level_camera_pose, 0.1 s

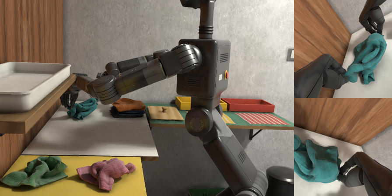R -291 403 1788, -2 100 1, -88 -2 47, 0, tips 17 37 125, 22 51 126, 8 50 126, -13 47 122, -27 49 109. L -390 396 1609, -15 96 22, 55 26 -79, 0, tips 15 -37 125, 21 -51 126, 3 -48 125, -13 -47 122, -28 -49 110. Base. Camera 1283, 1 20 98, 100 -5 0
R427601697498600501412498547000t500500500i500500500m500500500r500500500l500500500 L402599652485596522555526421000t500500500i500500500m500500500r500500500l500500500 B500500500

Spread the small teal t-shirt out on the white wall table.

R428596694495600502410495543000t503538480i497478490m497489494r500501500l500501500 L405595650485597521555526421000t504462481i497522490m502509495r500499500
